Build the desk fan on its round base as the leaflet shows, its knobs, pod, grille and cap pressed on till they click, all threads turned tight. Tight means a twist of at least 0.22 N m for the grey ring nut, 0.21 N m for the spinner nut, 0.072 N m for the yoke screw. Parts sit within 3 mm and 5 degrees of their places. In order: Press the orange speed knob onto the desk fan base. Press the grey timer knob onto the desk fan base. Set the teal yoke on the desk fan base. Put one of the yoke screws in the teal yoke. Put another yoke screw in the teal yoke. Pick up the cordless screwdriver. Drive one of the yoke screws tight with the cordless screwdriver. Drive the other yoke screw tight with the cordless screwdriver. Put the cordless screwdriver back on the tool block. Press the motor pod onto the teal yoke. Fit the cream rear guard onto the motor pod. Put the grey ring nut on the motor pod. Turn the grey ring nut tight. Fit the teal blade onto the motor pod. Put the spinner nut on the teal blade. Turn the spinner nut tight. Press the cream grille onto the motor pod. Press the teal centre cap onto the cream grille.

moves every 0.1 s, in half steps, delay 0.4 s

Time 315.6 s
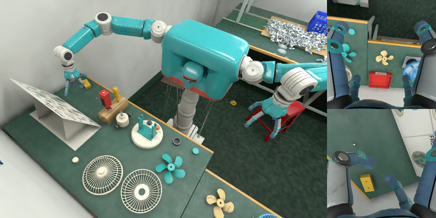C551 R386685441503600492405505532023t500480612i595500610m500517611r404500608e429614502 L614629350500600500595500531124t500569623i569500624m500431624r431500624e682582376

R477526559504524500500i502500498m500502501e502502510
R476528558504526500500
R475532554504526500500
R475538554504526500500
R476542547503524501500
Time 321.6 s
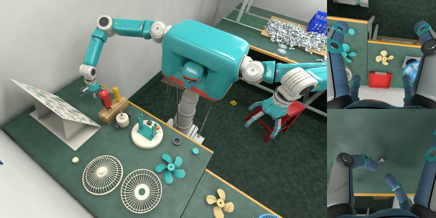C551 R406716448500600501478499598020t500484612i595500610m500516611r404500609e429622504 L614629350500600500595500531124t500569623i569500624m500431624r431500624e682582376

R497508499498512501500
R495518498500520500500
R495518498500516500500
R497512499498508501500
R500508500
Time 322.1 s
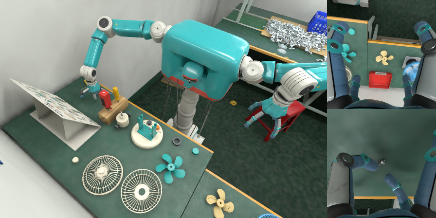C551 R407717448500600500480500598020t500484612i595500610m500516611r404500609e429623504 L614629350500600500595500531124t500569623i569500624m500431624r431500624e682582376

R501506502500502500500
R501506502
R501506502
hold
R501502502
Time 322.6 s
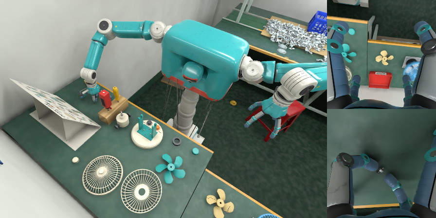C551 R406721448499600499490501599020t500484612i595500610m500516611r404500609e429625503 L614629350500600500595500531124t500569623i569500624m500431624r431500624e682582376

hold
Rm500500501
Rt500503501m500497501
Rt500504501m500496501
Rt500504500m500495500
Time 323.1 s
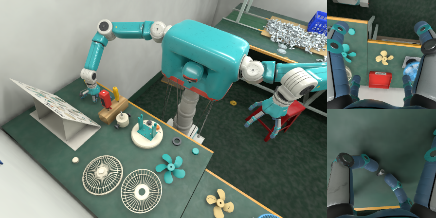C551 R406722448500600499490500600019t500484611i595500610m500516610r404500609e429626502 L614629350500600500595500531124t500569623i569500624m500431624r431500624e682582376

Rt500504500m500495500
Rt500504500m500495500
Rt500504501m500496501
Rt500500501i501500499m500500501
Rt500500499m500498498r501500501
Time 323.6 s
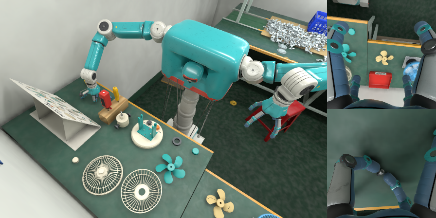C551 R406722448499600500490500600011t500488611i595500610m500513611r404500609e429626502 L614629350500600500595500531124t500569623i569500624m500431624r431500624e682582376

Ri498500501r503500503
Rt500502499i498500502m500496498r504500503
Ri498500502r504500503
hold
Rm500497499r505500504
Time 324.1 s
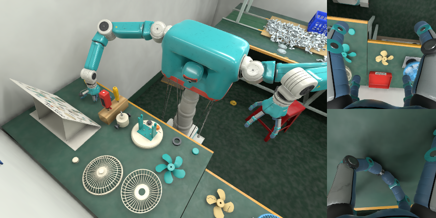C551 R406722448499600500490500600006t500491610i594500610m500510610r404500609e429626502 L614629350500600500595500531124t500569623i569500624m500431624r431500624e682582376

hold
hold
R501498502
Ri498500501r505500504
R500496500
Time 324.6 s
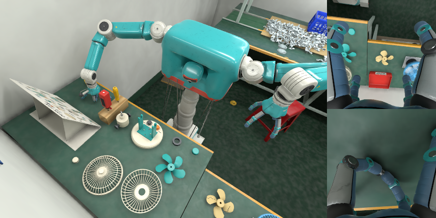C551 R406722448500600500490500600005t500491610i592500612m500509610r406500611e429626502 L614629350500600500595500531124t500569623i569500624m500431624r431500624e682582376

R500494500
R500492500i496500503
hold
hold
R500496500
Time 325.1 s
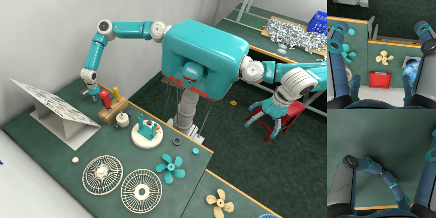C551 R406722448500600500490500600005t500491611i591500613m500509611r408500612e429626502 L614629350500600500595500531124t500569623i569500624m500431624r431500624e682582376

hold
hold
hold
hold
hold
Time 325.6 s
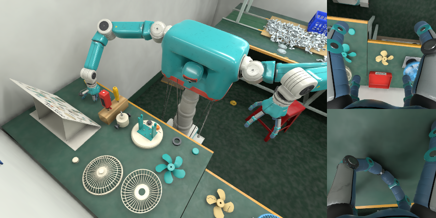C551 R406721448500600500490500600005t500491611i588500615m500509611r411500614e429625503 L614629350500600500595500531124t500569623i569500624m500431624r431500624e682582376

hold
hold
hold
hold
hold
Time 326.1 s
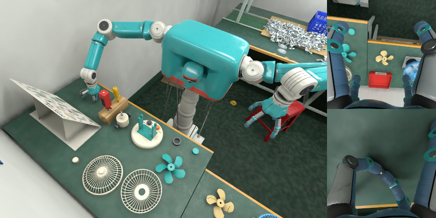C551 R406721448500600500490500600005t500491611i587500616m500509611r411500614e429625503 L614629350500600500595500531124t500569623i569500624m500431624r431500624e682582376

hold
hold
R501488502
R501480502
R499476503
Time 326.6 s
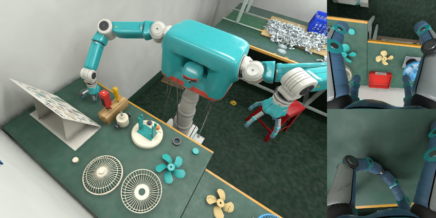C551 R406721448500600500490500600005t500491611i587500616m500509611r411500614e429625503 L614629350500600500595500531124t500569623i569500624m500431624r431500624e682582376

R497476503500498500500
R495476509500492500500
R489480515500486500500
R482484525500476500500
R476490536500468500500
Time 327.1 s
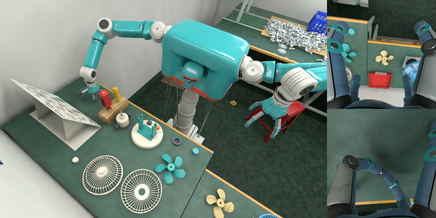C551 R405718448500600500490500600005t500491611i587500616m500509611r411500615e429623504 L614629350500600500595500531124t500569623i569500624m500431624r431500624e682582376

R473492539500466500500
R473492539500466500500
R473492539500466500500
R473492539502464499500
R473492539502464499500
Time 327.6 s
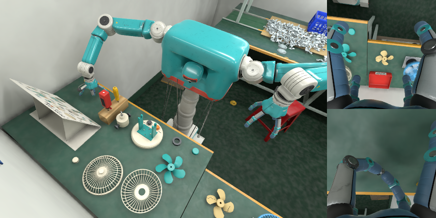C551 R401714455500600500470500595005t500491611i587500616m500509611r411500615e430620509 L614629350500600500595500531124t500569623i569500624m500431624r431500624e682582376

R471492540500464500500
R473492539500464500500
R473492539500466500500
R473492539500466500500
R475494539500466500500
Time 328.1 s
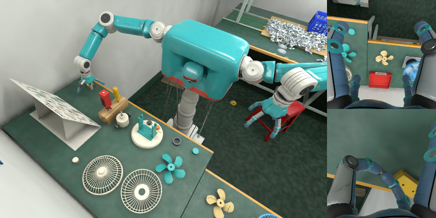C551 R393712465500600500441500580005t500491611i587500616m500509611r411500615e431618513 L614629350500600500595500531124t500569623i569500624m500431624r431500624e682582376

R478494535500476500500
R481494532500488500500
R483492531
R485494530
R486494530
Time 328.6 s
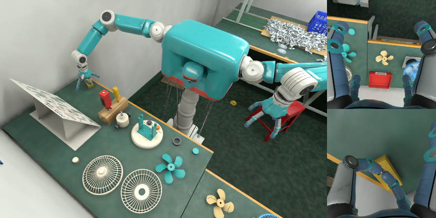C551 R386711475500600499419500558005t500491611i587500616m500509611r411500615e432618517 L614629350500600500595500531124t500569623i569500624m500431624r431500624e682582376

R487496525
R492496516
R498498505499500503500
R501498502493500505500
R503498501492500506500
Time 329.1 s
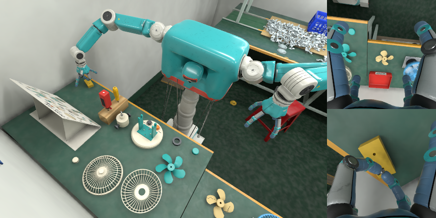C551 R381710483500600499417500556005t500491611i587500616m500509611r411500615e433618518 L614629350500600500595500531124t500569623i569500624m500431624r431500624e682582376

R503500501488500507500
R503500501486500508500
R501500502485500511500
R501500502481500512500
R503502501479500513500
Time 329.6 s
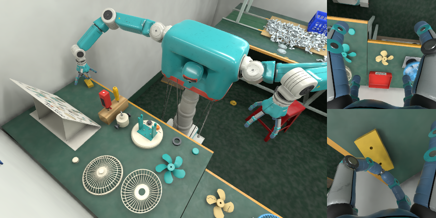C551 R381710485496600495417500556005t500491611i587500616m500509611r411500615e434616521 L614629350500600500595500531124t500569623i569500624m500431624r431500624e682582376

R503502501478500514500
R503502501476498515500
R503502501476498516500
R503502501476500516500
R503502501476500515500
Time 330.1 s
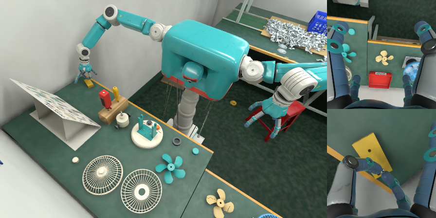C551 R381711484486597478417500556005t500491611i587500616m500509611r411500615e437613527 L614629350500600500595500531124t500569623i569500624m500431624r431500624e682582376

R503502501478500514500
R502504499478500516500
R502502499480498515500
R503502501481498512500
R500502500481500512500e531552543
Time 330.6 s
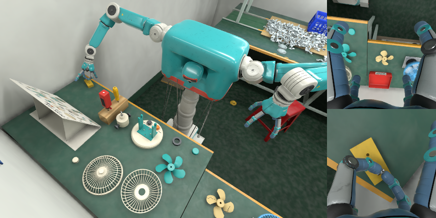C551 R381712484473586458417501556005t500491611i587500616m500509611r411500615e440614533 L614629350500600500595500531124t500569623i569500624m500431624r431500624e682582376

R501502502485500511500
R501500502489500509500
R500498500490500506500
R500498500492500506500e518532516
hold
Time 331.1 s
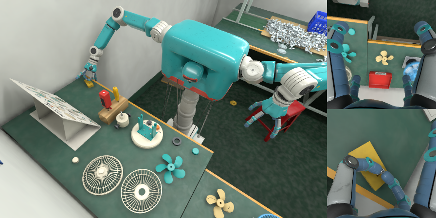C551 R381713484463574444417500556005t500491611i587500616m500509611r411500615e447625544 L614629350500600500595500531124t500569623i569500624m500431624r431500624e682582376

R501498502
hold
hold
hold
R496500502e505512502
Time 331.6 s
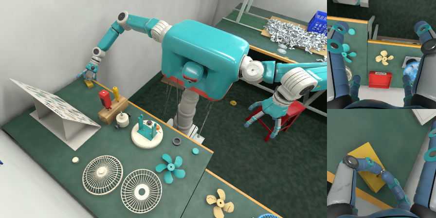C551 R381713484459568439417500556005t500491611i587500616m500509611r411500615e450630547 L614629350500600500595500531124t500569623i569500624m500431624r431500624e682582376

R495504504
R495504504
R494504502
R494504502
R498504501
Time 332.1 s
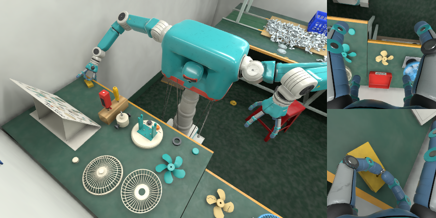C551 R381713485459568439417500556005t500491611i587500616m500509611r411500615e451632547 L614629350500600500595500531124t500569623i569500624m500431624r431500624e682582376

hold
hold
hold
R501498502e503510503
Re509512507
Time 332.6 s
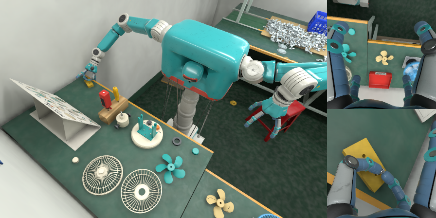C551 R380715485459568439417500556005t500491611i587500616m500509611r411500615e451634547 L614629350500600500595500531124t500569623i569500624m500431624r431500624e682582376

hold
R501498502
R501500502
R501502502
R501502502e508514503
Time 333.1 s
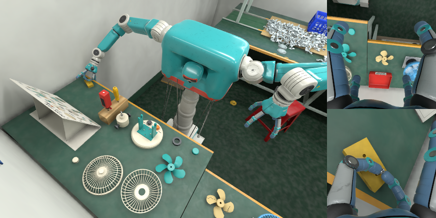C551 R380715485459568439417500556005t500491611i587500616m500509611r411500615e452635547 L614629350500600500595500531124t500569623i569500624m500431624r431500624e682582376

R501502502
hold
hold
R501498502
hold
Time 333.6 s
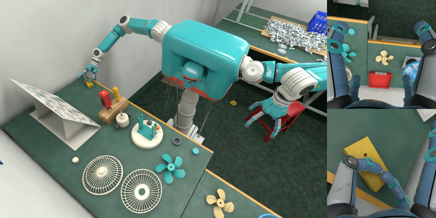C551 R380716486459568439417500556005t500491611i587500616m500509611r411500615e453637548 L614629350500600500595500531124t500569623i569500624m500431624r431500624e682582376

R503500503
Ri499500500r501500501
R503500501
R501500502
Rm500497498r498500498
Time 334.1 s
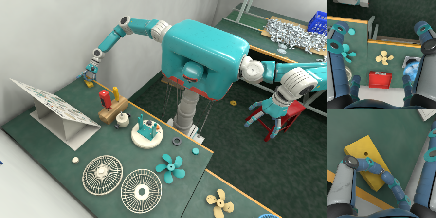C551 R380716486459568439417500556004t500491611i587500616m500509611r411500615e453637548 L614629350500600500595500531124t500569623i569500624m500431624r431500624e682582376

hold
hold
Rm500499499r498500499
Rt500501500m500500501r499500499
Rt500498500m500502500
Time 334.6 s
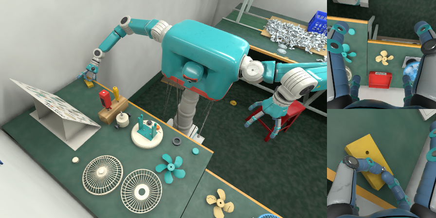C551 R380716486459568439417500556004t500491611i586500616m500509611r412500615e453638548 L614629350500600500595500531124t500569623i569500624m500431624r431500624e682582376

Rt500496500m500503500
Rt500495500m500505500
Rt500494500i505500497m500506500r496500497
Ri506500496r494500495
Ri507500495r493500495
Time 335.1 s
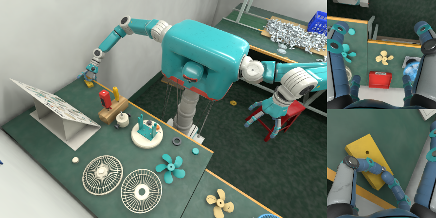C551 R380716486459568439417500556006t500491611i586500616m500510611r412500615e453638548 L614629350500600500595500531124t500569623i569500624m500431624r431500624e682582376

Ri506500495r495500496
hold
hold
Rr499500499
hold
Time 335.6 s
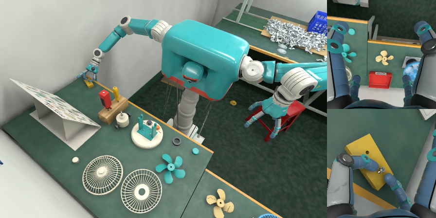C551 R380716486459568439417500556018t500484611i592500612m500516611r406500611e453638548 L614629350500600500595500531124t500569623i569500624m500431624r431500624e682582376

hold
R503486503i501500500
R505478502502500499500t500499500m500501500
R506478498513494495500
R506484493527490491500
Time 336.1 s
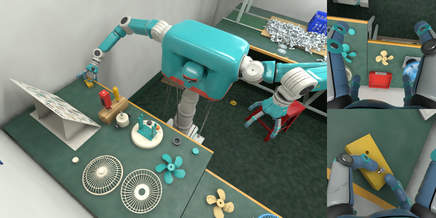C551 R380716486459568439417500556019t500484611i596500609m500516611r404500609e453638548 L614629350500600500595500531124t500569623i569500624m500431624r431500624e682582376

R505486491533488491500m500501500
R505488496533488491500
R506488498529484492500
R504490498528480495500
R504492498525476498500
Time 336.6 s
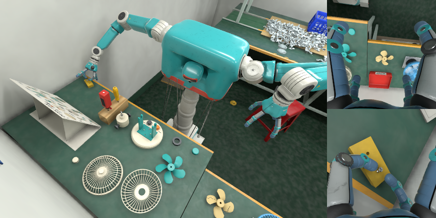C551 R382713486465577447414496551021t500483611i596500608m500517611r404500608e446623543 L614629350500600500595500531124t500569623i569500624m500431624r431500624e682582376

R506494498523472499500
R506494498522470500500
R505494496522470500500
R504494494522472500500
R505494496522472500500
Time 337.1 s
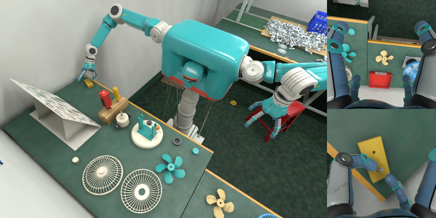C551 R383711485477590463406489532021t500483611i596500608m500517611r404500608e441616535 L614629350500600500595500531124t500569623i569500624m500431624r431500624e682582376

R505496496522472500500
R505496496522470500500
R503496497519470499500
R503496497519470499500
R505496496515468500500
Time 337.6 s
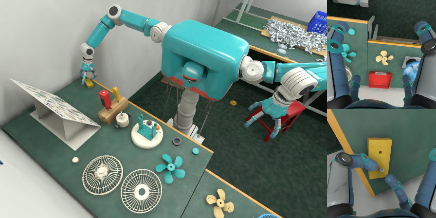C551 R385710484486596478401486503021t500483611i596500608m500517611r404500608e439617532 L614629350500600500595500531124t500569623i569500624m500431624r431500624e682582376

R504496498513466501500
R504496498511466500500
R504498498511466500500
R501498497511466500500
R502498499511466500500
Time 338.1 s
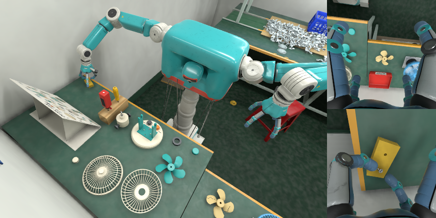C551 R386710483491599491405488471021t500483611i596500608m500517611r404500608e437619529 L614629350500600500595500531124t500569623i569500624m500431624r431500624e682582376

R502496499511466500500
R504498498511466500500
R502498499511466500500
R500498500509464501500
R500498500509464501500
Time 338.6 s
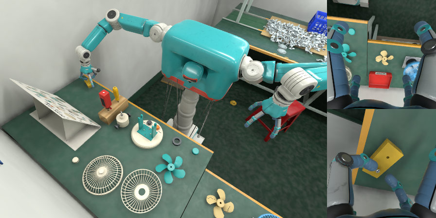C551 R386710483493600498419493441021t500483611i596500608m500517611r404500608e437621527 L614629350500600500595500531124t500569623i569500624m500431624r431500624e682582376

R501500502507466501500
R497500503505466502500
R495500504503464503500
R493502505502464504500
R493502505501464502500e500490500
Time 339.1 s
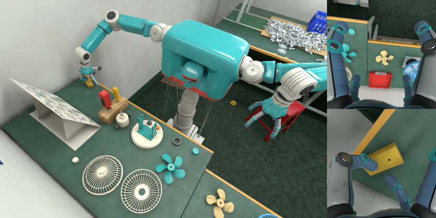C551 R386710483492600504443499418021t500483611i596500608m500517611r404500608e436622526 L614629350500600500595500531124t500569623i569500624m500431624r431500624e682582376

R492500508501464502500e501494502
R492500506501464502500e502500504
R490506508501466502500
R487508510501468502500
R485508511500470500500
